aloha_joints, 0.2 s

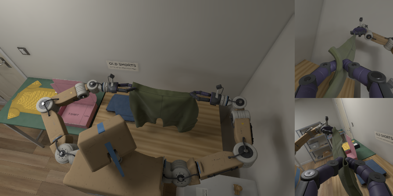R joints 128 70 -130 79 27 73 -130, 432 -321 1397, 19 98 -9, 91 -21 -37, 0, tips 0 -6 147, 0 8 148. L joints 110 46 -98 106 -2 23 -144, 433 25 1395, 17 -98 -9, -91 -19 37, 0, tips 0 4 146, 0 -11 147. Torso joints 615. Base. Camera -173 -202 2144, 58 14 -80, 17 -98 -5
[1.923, 0.809, -1.717, 1.843, -0.029, 0.397, -2.515, 0.00, 0.000, 0.004, 0.146, 0.000, -0.011, 0.147, 2.235, 1.224, -2.271, 1.373, 0.473, 1.277, -2.276, 0.00, 0.000, -0.006, 0.147, 0.000, 0.008, 0.148, 0.615, 0.000, 0.000, 0.000]

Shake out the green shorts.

[2.001, 0.674, -1.662, 1.525, -0.092, 0.597, -2.433, 0.00, 0.000, -0.028, 0.124, 0.000, 0.034, 0.114, 2.047, 1.020, -1.923, 1.007, 0.444, 1.434, -2.124, 0.00, 0.000, 0.028, 0.124, 0.000, -0.039, 0.111, 0.615, 0.000, 0.000, -0.001]
